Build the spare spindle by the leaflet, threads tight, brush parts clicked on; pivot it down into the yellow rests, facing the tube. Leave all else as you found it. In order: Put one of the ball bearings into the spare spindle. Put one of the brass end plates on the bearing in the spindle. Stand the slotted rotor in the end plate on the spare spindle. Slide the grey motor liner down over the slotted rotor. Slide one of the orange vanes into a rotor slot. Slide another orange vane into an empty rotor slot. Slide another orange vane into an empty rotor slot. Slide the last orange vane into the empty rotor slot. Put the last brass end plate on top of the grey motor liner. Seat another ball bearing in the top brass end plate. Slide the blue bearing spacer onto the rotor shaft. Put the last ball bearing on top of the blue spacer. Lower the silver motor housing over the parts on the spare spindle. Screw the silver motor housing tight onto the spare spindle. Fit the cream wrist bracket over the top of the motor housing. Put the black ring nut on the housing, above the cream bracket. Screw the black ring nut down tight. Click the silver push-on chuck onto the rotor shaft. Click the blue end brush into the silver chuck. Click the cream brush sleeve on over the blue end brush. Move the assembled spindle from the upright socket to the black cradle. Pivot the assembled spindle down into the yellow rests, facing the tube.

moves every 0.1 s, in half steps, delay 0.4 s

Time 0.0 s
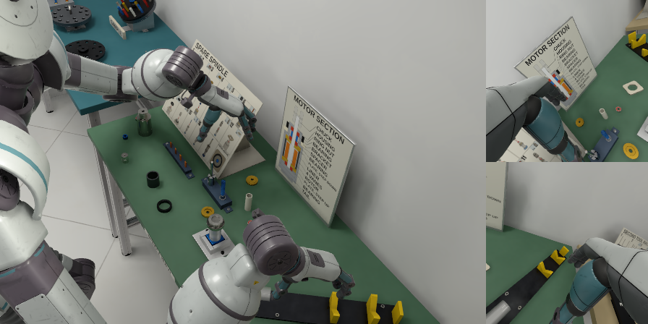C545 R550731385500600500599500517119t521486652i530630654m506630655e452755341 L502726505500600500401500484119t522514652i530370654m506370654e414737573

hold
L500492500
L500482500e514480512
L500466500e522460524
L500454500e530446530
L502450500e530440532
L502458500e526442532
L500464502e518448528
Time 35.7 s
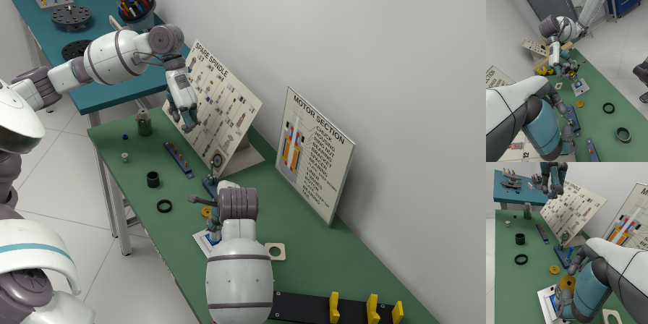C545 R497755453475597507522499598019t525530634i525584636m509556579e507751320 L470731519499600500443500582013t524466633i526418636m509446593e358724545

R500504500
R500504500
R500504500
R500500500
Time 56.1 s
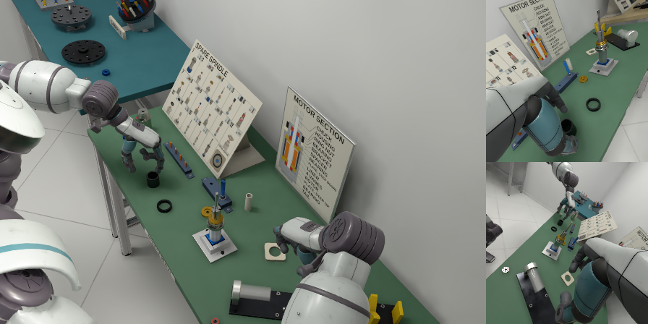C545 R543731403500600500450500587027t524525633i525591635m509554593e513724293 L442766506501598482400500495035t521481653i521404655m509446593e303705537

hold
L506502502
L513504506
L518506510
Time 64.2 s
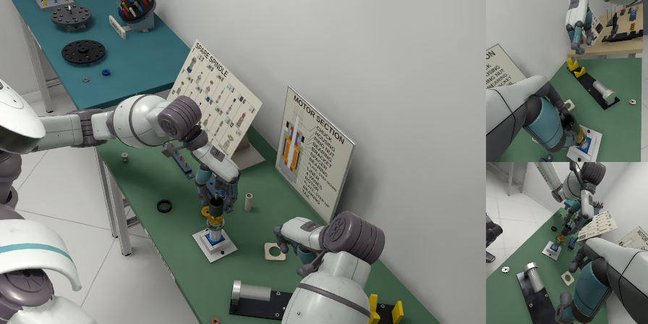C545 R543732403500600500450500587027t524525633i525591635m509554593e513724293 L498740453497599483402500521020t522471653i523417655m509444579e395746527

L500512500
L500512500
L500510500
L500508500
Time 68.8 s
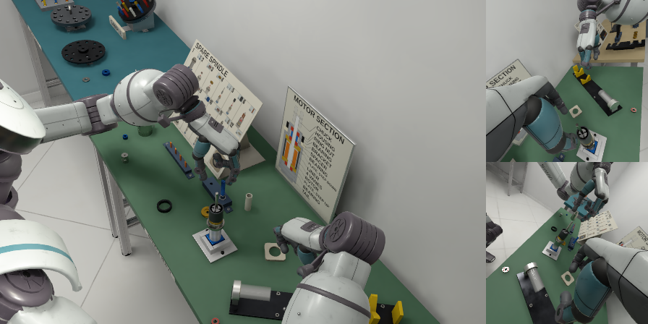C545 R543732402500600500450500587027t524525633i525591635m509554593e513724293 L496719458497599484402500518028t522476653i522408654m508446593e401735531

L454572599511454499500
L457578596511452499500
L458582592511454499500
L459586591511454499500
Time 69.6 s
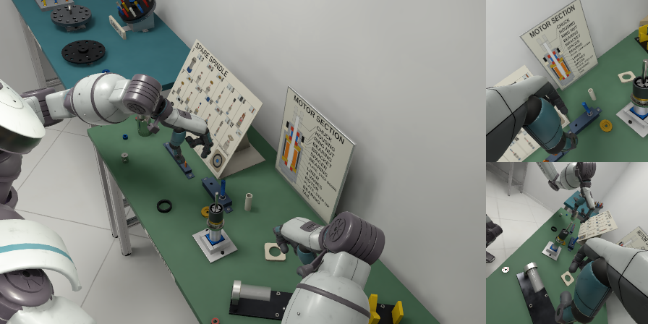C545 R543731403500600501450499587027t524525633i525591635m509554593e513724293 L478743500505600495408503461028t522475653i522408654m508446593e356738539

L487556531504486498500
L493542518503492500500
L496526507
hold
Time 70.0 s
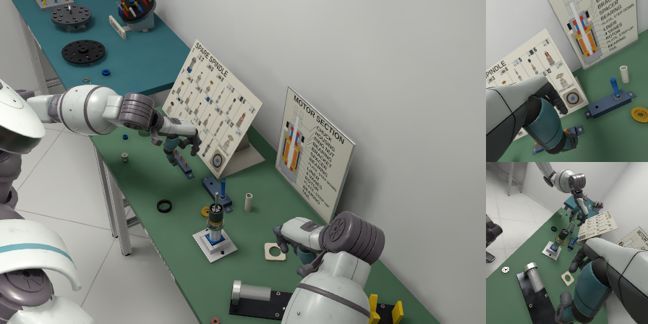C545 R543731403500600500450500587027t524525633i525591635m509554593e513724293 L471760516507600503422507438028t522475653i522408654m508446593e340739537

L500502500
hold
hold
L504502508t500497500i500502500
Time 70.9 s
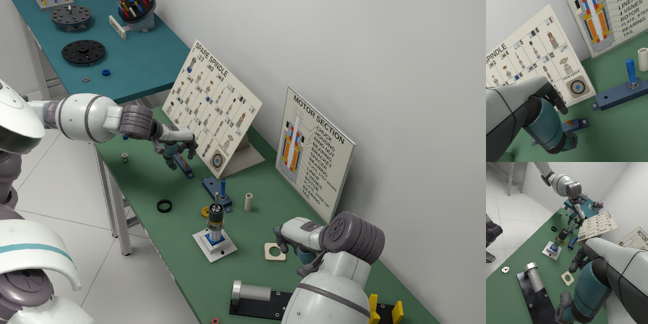C545 R543732403500600500450500587027t524525633i525591635m509554593e513724293 L469770523507600505426508433024t522473653i522410654m508446593e336741535

L504518508t500501500i500499500m500500501
L502520504t500497500i500502501m500500501
L500518503i500501501m500500501
L500512500t500497500i500503500
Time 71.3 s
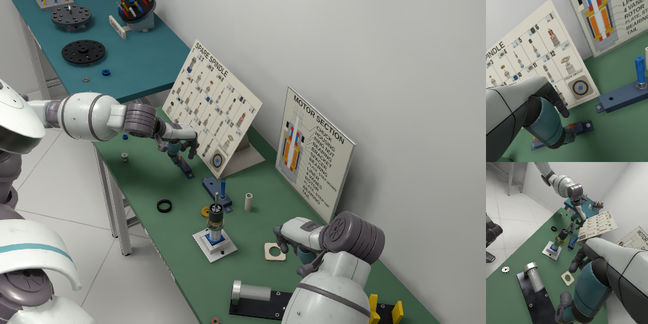C545 R543732403500600500450500587027t524525633i525591635m509554593e513724293 L471772526507600505426509434013t522465653i523418654m508446593e336741535

L500508500i500503499m500500499
Lt500493498i501508498m500500497
L500500500t499499500i500502500m500500499
Lt500498500i500502500
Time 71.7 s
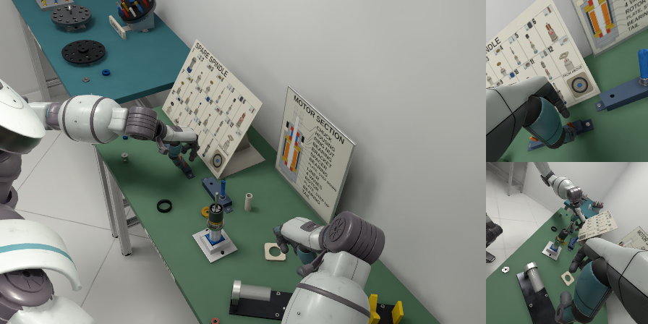C545 R543732403500600500450500587027t524525633i525591635m509554593e513724293 L471775527507600505426509434010t522463653i523419655m508446593e335741534

Lt500503501i500496501m500500502
Lt500499501i500501501m500500501
Lt500497501i500502501
Lt500496500i500504500
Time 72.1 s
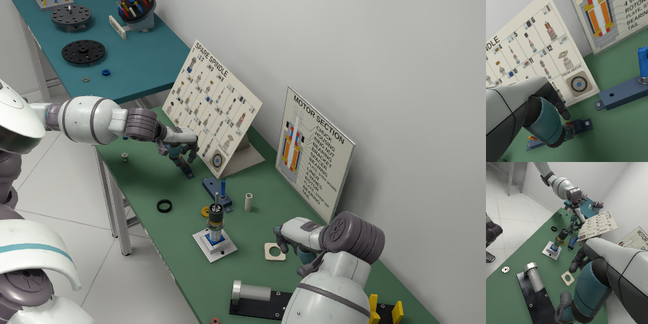C545 R543732403500600500450500587027t524525633i525591635m509554593e513724293 L471776527507600505426509434004t522460653i524423654m508446592e335742534

Lt500494500i501506500
Lt500494500i501506500
Li501505500
Lt500495500i501506500
Lt500498499i500502499
Lt500495498i500504498m500500498
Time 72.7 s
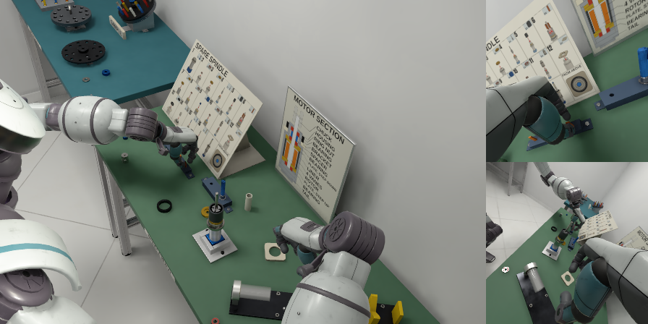C545 R543732403500600500450500587027t524525633i525591635m509554593e513724293 L471776527507600505426509434000t522456653i524426655m508446593e335742534

Lt501493497i501505497m500501496
hold
Li501506498m500500496
L500496500m500500496
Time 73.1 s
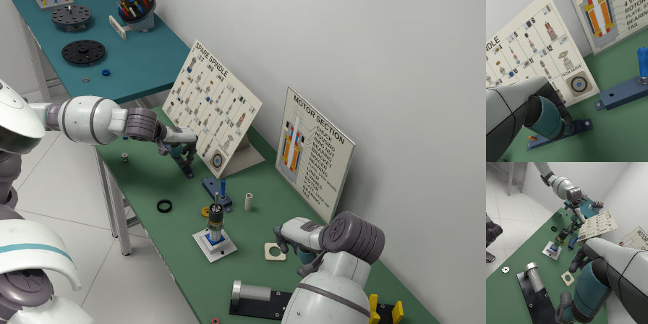C545 R543731403500600500450500587027t524525633i525591635m509554593e513724293 L471776527507600505426509434000t522452654i525432656m508446593e335742534

L500484500m500500496e504488508
L501468498i501507498m500500496
L506454489500504500500t500493498m500500496
L511444478500508500500m500500496
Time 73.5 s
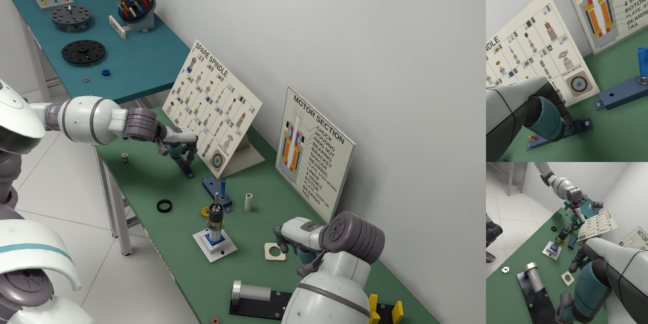C545 R543731403500600500450500587027t524525633i525591635m509554593e513724293 L471776527507600505426509434000t522451653i525432654m508446589e335742534

L520436454500514500500m500500496
L529428431500522500500t501493498i501507498m500499497
L536426413499530502500
L541426404499536502500t501492497i501508497m500498499e579498508
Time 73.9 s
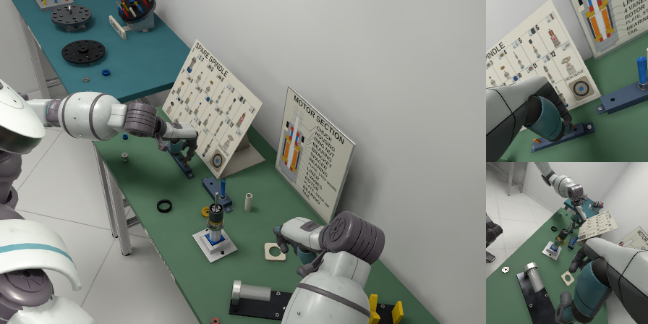C545 R543732403500600500450500587027t524525633i525591635m509554593e513724293 L472770526507600505425509434000t522451653i525433654m509446584e337740535

L543430398499540502500e589498506
L545432395497540500500e595500501
L545438392497540500500
L545442392498540499500
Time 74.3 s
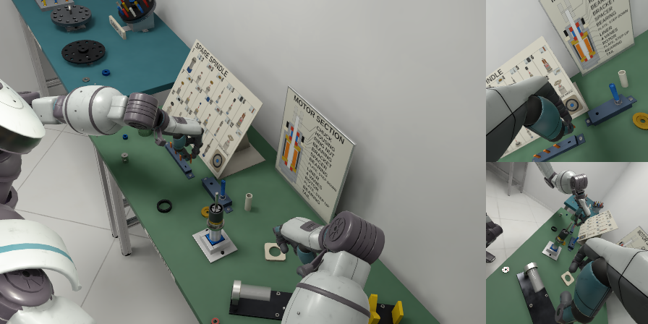C545 R543731403500600500450500587027t524525633i525591635m509554593e513724293 L477755513508600505416509447000t521451653i525433655m509445579e347740537

L545448392498538499500
L545454395497534500500
L539466405497528500500
L534480419497522500500
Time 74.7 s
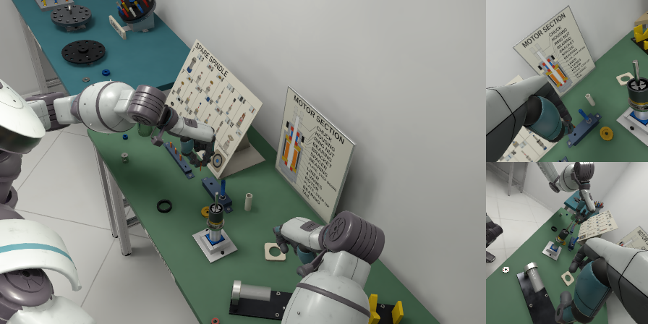C545 R543731403500600500450500587027t524525633i525591635m509554593e513724293 L486741490509600502404509473000t521451652i525433654m509444579e368740537

L525498438498514499500
L519512456500508500500
L509522476
L504524493498502499500
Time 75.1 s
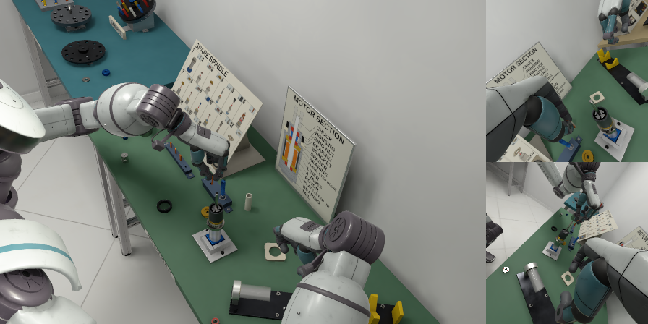C545 R543732403500600500450500587027t524525633i525591635m509554593e513724293 L495731468509600500400509498000t521451652i525433654m509444579e390740533

L500516500e486504504
L499506502
hold
hold
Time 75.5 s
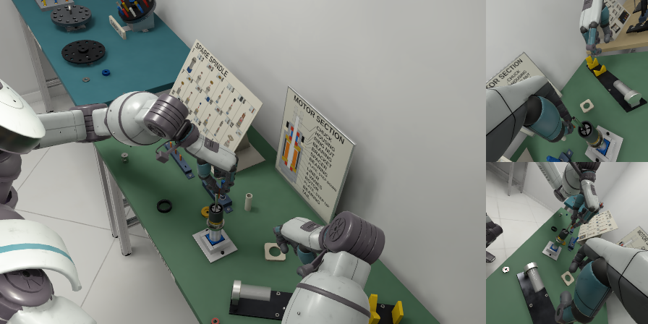C545 R543732403500600500450500587027t524525633i525591635m509554593e513724293 L500733457508600499400508505000t521451652i525433654m509444579e398743528

hold
L497504497
L495506493500500497500
L494508492499500494500
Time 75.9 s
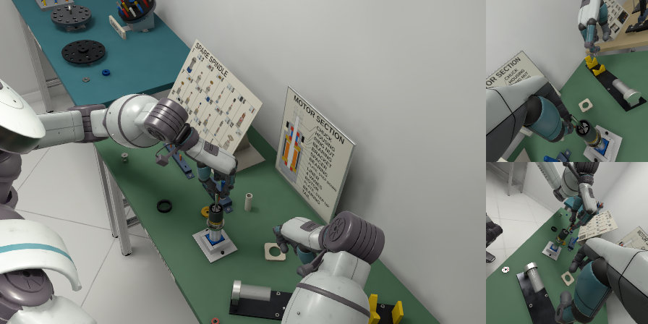C545 R543731403500600500450500587027t524525633i525591635m509554593e513724293 L499735458509600498401509505000t521451652i525433654m509444579e397742529

L495506493499500494500
L497506495501500496500
L498508496
L498508499
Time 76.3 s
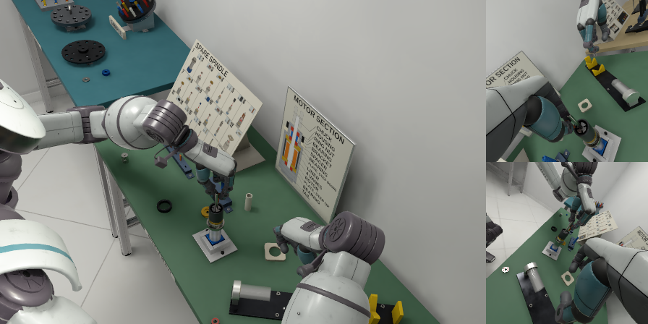C545 R543732403500600500450500587027t524525633i525591635m509554593e513724293 L499736457510599498401510505000t521451652i525433654m509444579e396743529

L498506499
L500504500
L500504500
L500506500
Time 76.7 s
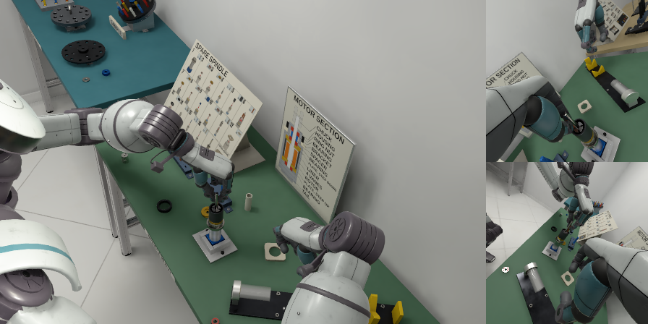C545 R543732403500600500450500587027t524525633i525591635m509554593e513724293 L498737456513599499401513505000t521451652i525433654m509444579e394745528

L500506500
L500506500
L500508500
hold
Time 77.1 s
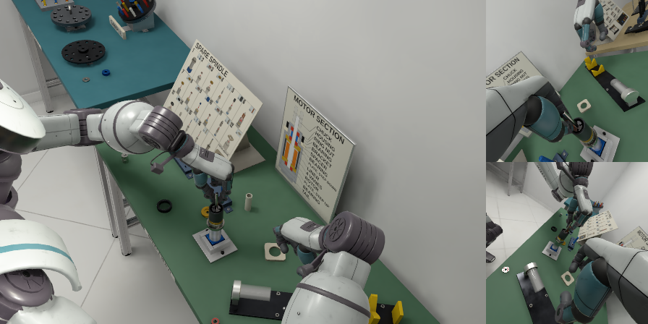C545 R543731403500600500450500587027t524525633i525591635m509554593e513724293 L498738456513599499401513505000t521451652i525433654m509444579e393746528

hold
hold
Lt501496499i501504499
Lt500499500i500501500
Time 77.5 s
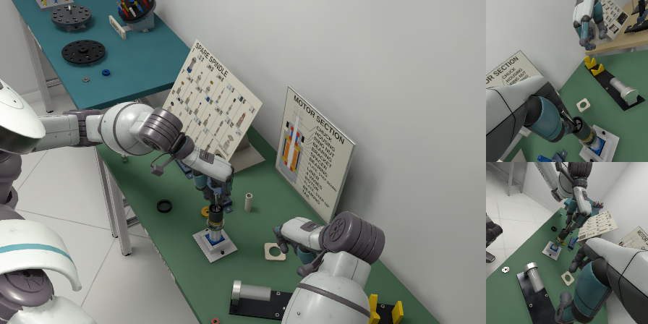C545 R543732403500600500450500587027t524525633i525591635m509554593e513724293 L498740456513599499401513505000t521451652i525433654m509444579e393746528

Lt500501500i500499500
hold
Lt500501500i500499500
Lt500501500i500499500
Lt500505500i499495500m500500501
Lt500507500i499492500m500499504
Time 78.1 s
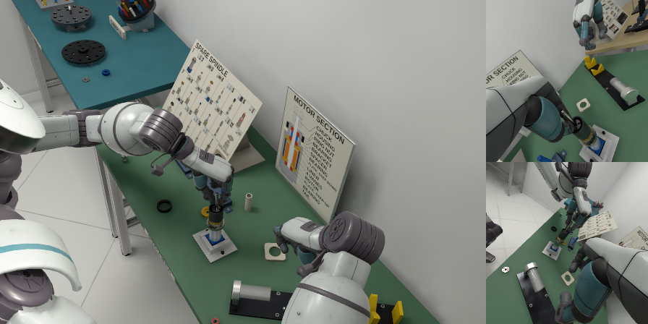C545 R543732403500600500450500587027t524525633i525591635m509554593e513724293 L498740456513599499401513505000t521453653i525432655m509444579e392746528

Lm500502508
Lt500504500m500504507
Lm500501507
Lm500500506
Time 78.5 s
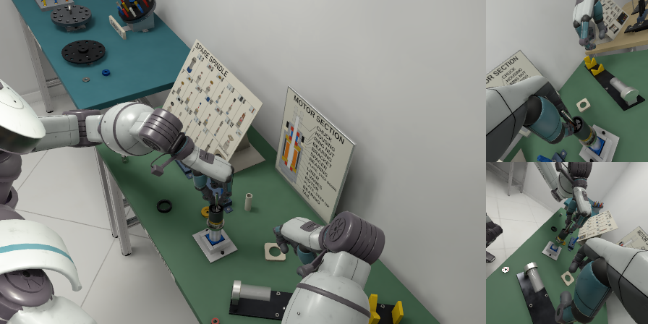C545 R543732403500600500450500587027t524525633i525591635m509554593e513724293 L498740456513599499401513505000t521455653i524429654m509444580e392746528

Lm500498504
L500498500m500500503
hold
L500498500
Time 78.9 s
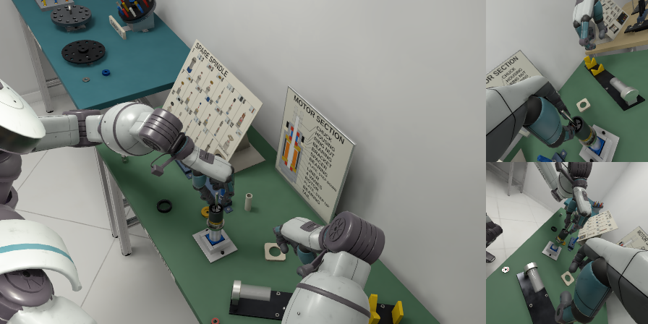C545 R543732403500600500450500587027t524525633i525591635m509554593e513724293 L498740456513599499401513505005t521460653i524423655m509446590e392746528

L500488500
L500470500
L500448500
L500430500
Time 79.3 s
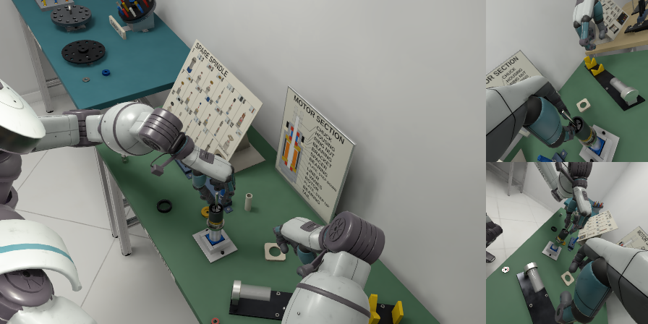C545 R543732403500600500450500587027t524525633i525591635m509554593e513724293 L498739456513599499401513505006t521461653i524423655m509446592e393746528

L499426504
L495438512500498500500
L487456528497496500500
L479476547494492501500
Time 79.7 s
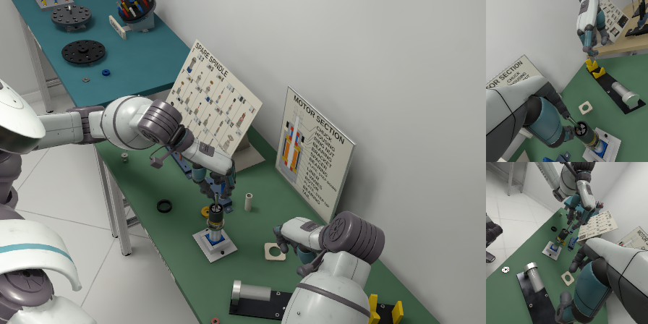C545 R543731403500600500450500587027t524525633i525591635m509554593e513724293 L498731456513599499401513505005t521461653i524423655m509446592e396744528

L468498570492486501500
L459518588490482500500
L451534600486476499500
L449548608483470499500e350512521
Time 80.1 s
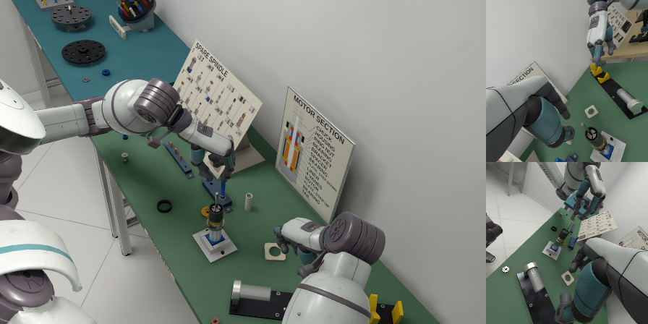C545 R543732402500600500450500587027t524525633i525591635m509554593e513724293 L496719460513599498401513503005t521461653i524423655m509446592e400737531

L448560610483468499500
L449566608480466499500
L449570606480464499500
L450574604480464499500
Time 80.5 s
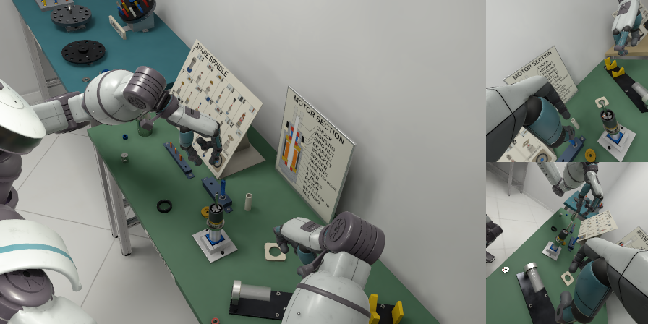C545 R543732403500600501450499587027t524525633i525591635m509554593e513724293 L487724479515598490402513487006t521461653i524423655m509446592e380739536

L451578600481466497500
L452580598483468499500
L455580592484470500500
L461580582487472500500
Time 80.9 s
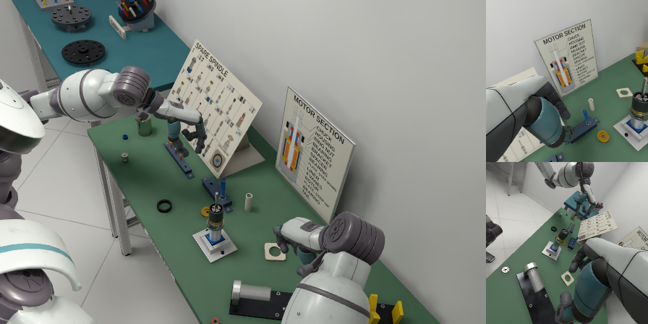C545 R543731403500600501450499587027t524525633i525591635m509554593e513724293 L477738502519596480409510461006t521461653i524423655m509446592e347740537

L468574567490478500500
L475564552493484499500
L482552534496490499500
L490542518497494500500
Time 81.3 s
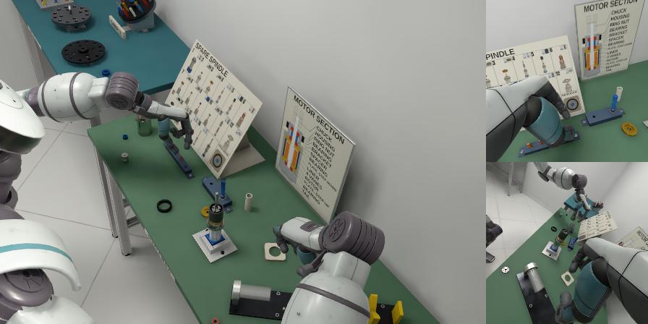C545 R543731403500600501450499587027t524525633i525591635m509554593e513724293 L467755522526592472420504440006t521461653i524423655m509446592e322737533

L496526507
hold
L499502502
hold
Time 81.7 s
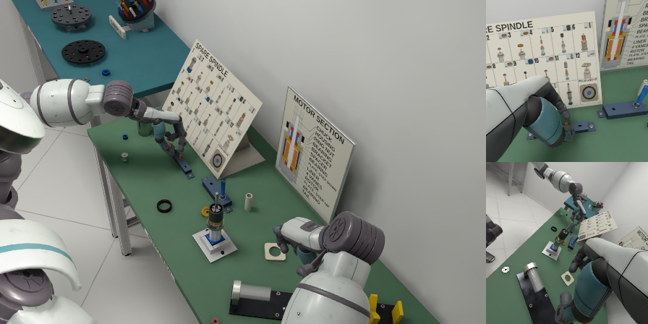C545 R543731403500600500450500587027t524525633i525591635m509554593e513724293 L462768532529591469427501432006t521461653i524423655m509446592e313738528

L500500500
L503502503
L508504506
L511506509
L514506509
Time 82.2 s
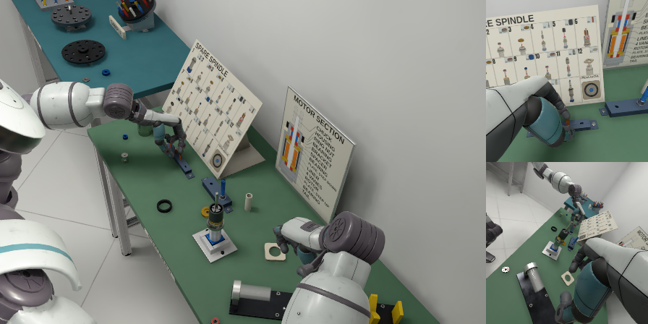C545 R543732403500600500450500587027t524525633i525591635m509554593e513724293 L462770532529591469427500431006t521461653i524423655m509446592e312739527

L512510510
L509514508501500498500
L506516505
L503516503
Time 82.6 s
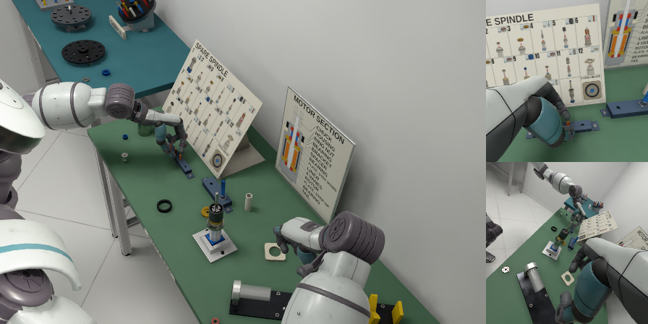C545 R543732403500600500450500587027t524525633i525591635m509554593e513724293 L464771533529591469427500431006t521461653i524423655m509446592e313739527

L502516501
L500514500
L500508500
L500504500
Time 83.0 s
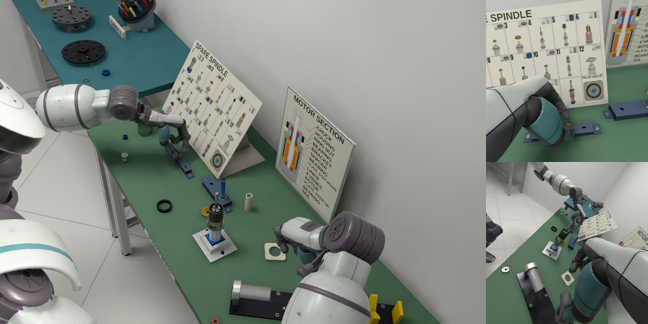C545 R543732403500600500450500587027t524525633i525591635m509554593e513724293 L466774535529591470427501432006t521461653i524423655m509446592e315742527

hold
hold
hold
Lt500498500i500503500
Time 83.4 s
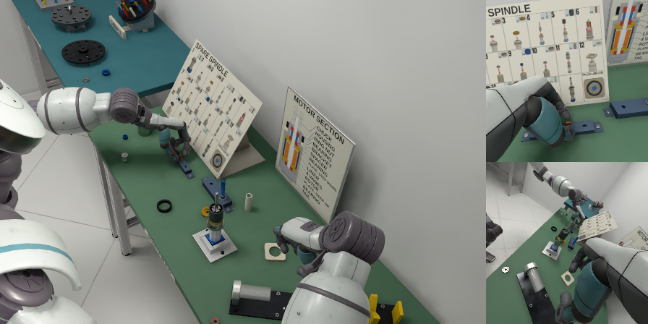C545 R543732403500600500450500587027t524525633i525591635m509554593e513724293 L466776535530591470427501432006t521461653i524423655m509446592e315743526

Lt500496500i500504500
Li500504500
Lt500497500i500504500
Lt500497500i500504500
Li500505500
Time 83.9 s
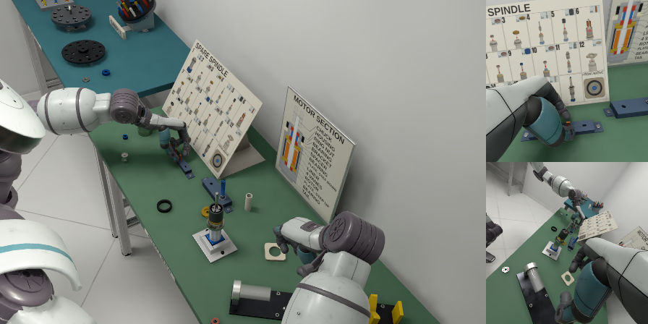C545 R543732403500600500450500587027t524525633i525591635m509554593e513724293 L466777535530591470427501431004t521460653i524424655m509446592e315743526

Lt500497500i500505500
Lt500497500i500505500
Lt500497501i500504500
Lt500501500i500502499
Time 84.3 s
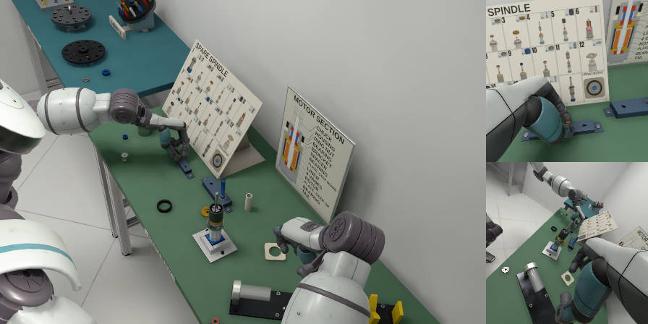C545 R543732403500600500450500587027t524525633i525591635m509554593e513724293 L466777535530591470427501431000t521456653i524429655m509446592e315743526

Lt501497499i501505498m500500499
Lt501494497i501508497m500500496
Lt501489496
Lm500500496
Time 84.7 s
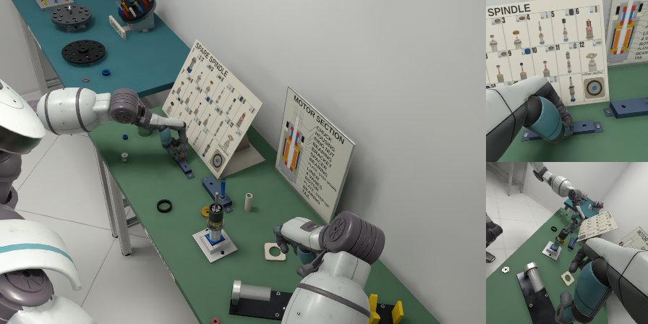C545 R543731403500600500450500587027t524525633i525591635m509554593e513724293 L466776535530591470427501431000t521454654i525433656m509446592e315743526

Lm500500496
Lt502490497m500500496
Lm500500496
hold
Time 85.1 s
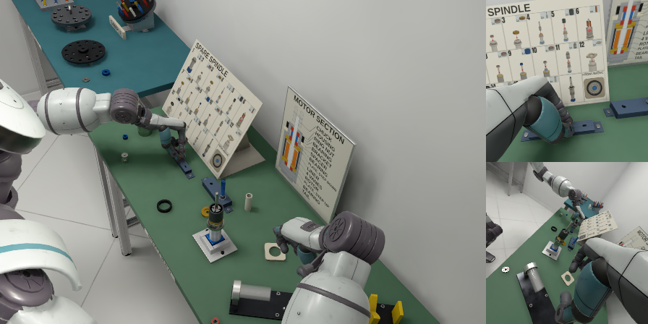C545 R543732403500600500450500587027t524525633i525591635m509554593e513724293 L466777535530591470427501431000t521455653i525438654m509446589e315743526

Lm500500496
L500492500
L500476500
L497464495500502500500m500499498
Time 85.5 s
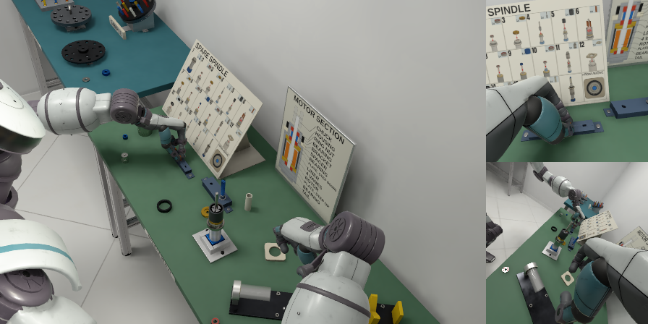C545 R543732403500600500450500587027t524525633i525591635m509554593e513724293 L466777535530591470427501431000t521455653i525438654m509446584e315743526

L487462484
L483452468500506500500
L484436448500512500500
L492420428500516500500
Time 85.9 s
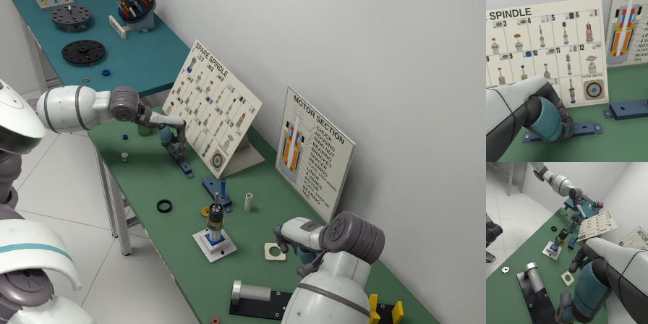C545 R543732403500600500450500587027t524525633i525591635m509554593e513724293 L466773535530591470427501432000t521455653i525438654m509446581e315742526

L500410415499520502500
L511406408497524500500
L519406404497526500500
L523410403497528500500
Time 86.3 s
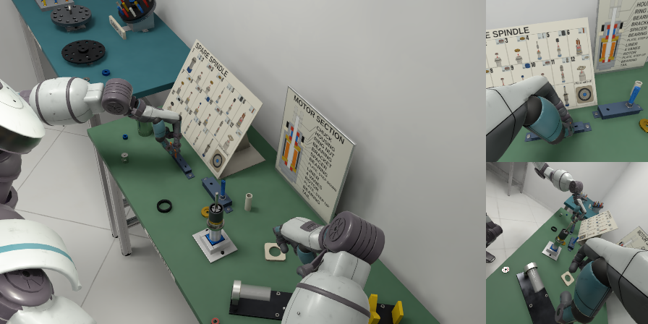C545 R543731403500600500450500587027t524525633i525591635m509554593e513724293 L462762527528591469423502436000t521455653i525438654m509445579e313736529

L529410402499530502500
L534414399497532500500
L539418397498532499500
L544422396498530499500
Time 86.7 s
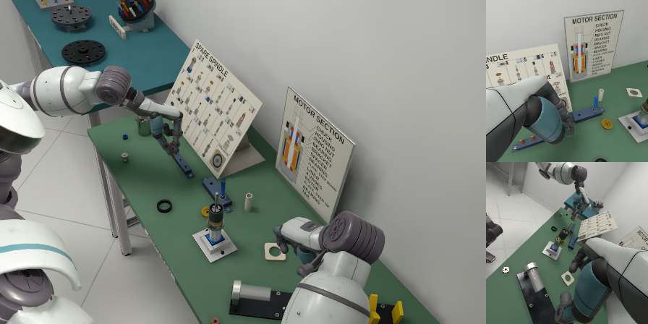C545 R543731403500600500450500587027t524525633i525591635m509554593e513724293 L465740504521591464412501452000t521455653i525438654m509445579e325733536

L548428395497530500500
L551440397497528500500
L552456406499524502500
L549472416500520500500i500502499m500499499
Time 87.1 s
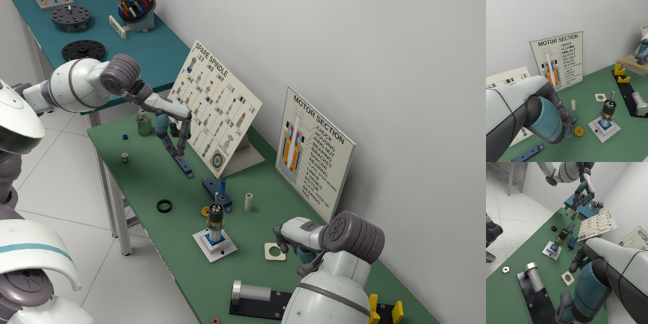C545 R543732403500600500450500587027t524525633i525591635m509554593e513724293 L471724485514591460405502470000t521455653i525438654m509445579e343735539

L547490427498516499500
L546510442498512499500
L544528453498510499500
L540544468498510499500
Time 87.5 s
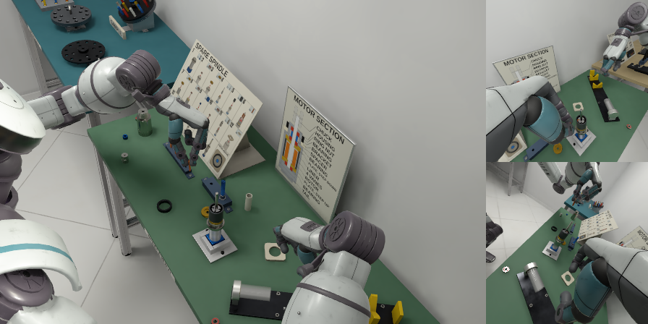C545 R543732403500600500450500587027t524525633i525591635m509554593e513724293 L482713464505591458401501489000t521455653i525438654m509445579e375736538

L535560480498510499500
L530570491498508499500
L524570499t503489497
L516560503
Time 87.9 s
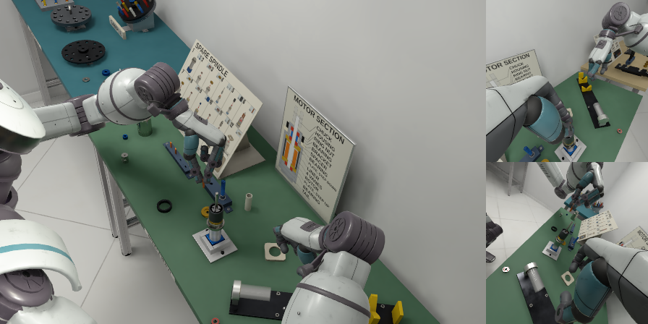C545 R543732403500600500450500587027t524525633i525591635m509554593e513724293 L491716452502591458400501498000t521455653i525437654m509444579e392738533

L509542505
L503524503
L500512500
hold
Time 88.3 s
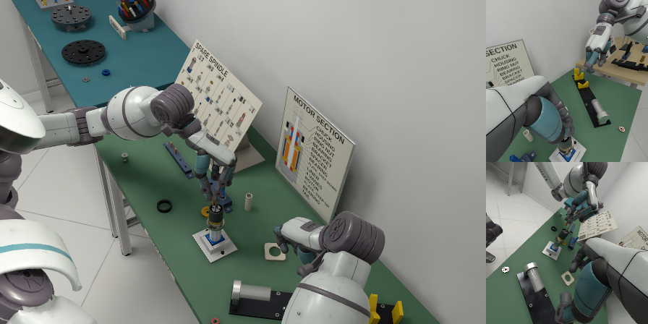C545 R543732403500600500450500587027t524525633i525591635m509554593e513724293 L497730450499590457400501503000t521455653i525437654m509444579e392746528

hold
hold
L500500503502498501500
L502504504502496504500
